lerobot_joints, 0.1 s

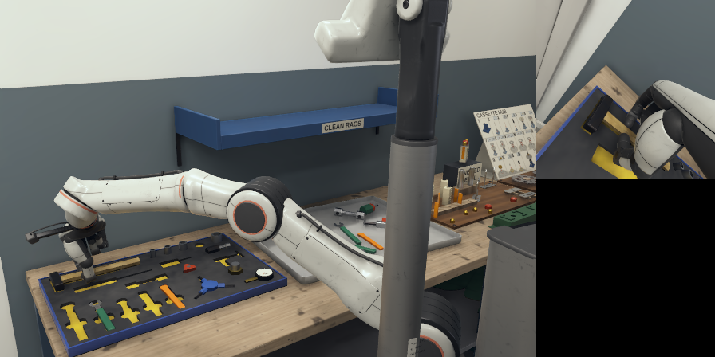R joints -44 51 49 -52 65 29, 712 502 839, 6 -15 -99, 99 15 4, 4, tips 25 48 154, 26 82 156, 9 63 89, -14 60 80, -31 59 72. Torso joints 344. Base. Camera -508 545 1436, 87 -39 -29, -41 -91 -1
{"j1.pos": -44.5, "j2.pos": 50.8, "j3.pos": 48.9, "j4.pos": -52.5, "j5.pos": 65.4, "j6.pos": 28.7, "grip.pos": 3, "thumb_x.pos": 24.9, "thumb_y.pos": 47.9, "thumb_z.pos": 154.2, "index_x.pos": 25.5, "index_y.pos": 82.3, "index_z.pos": 156.5, "middle_x.pos": 9.4, "middle_y.pos": 63.4, "middle_z.pos": 89.2, "ring_x.pos": -14.5, "ring_y.pos": 60.1, "ring_z.pos": 79.7, "little_x.pos": -30.9, "little_y.pos": 59.2, "little_z.pos": 72.3, "t1.pos": 343.5, "forward.pos": 0.0, "left.pos": 0.0, "turn_left.pos": 0.0}

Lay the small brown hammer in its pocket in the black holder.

{"j1.pos": -44.4, "j2.pos": 50.7, "j3.pos": 49.0, "j4.pos": -52.3, "j5.pos": 65.3, "j6.pos": 29.0, "grip.pos": 3, "thumb_x.pos": 24.7, "thumb_y.pos": 47.0, "thumb_z.pos": 154.1, "index_x.pos": 25.6, "index_y.pos": 83.3, "index_z.pos": 156.4, "middle_x.pos": 9.4, "middle_y.pos": 63.4, "middle_z.pos": 89.1, "ring_x.pos": -14.8, "ring_y.pos": 60.5, "ring_z.pos": 79.2, "little_x.pos": -30.2, "little_y.pos": 58.9, "little_z.pos": 72.8, "t1.pos": 343.6, "forward.pos": 0.0, "left.pos": 0.0, "turn_left.pos": 0.0}
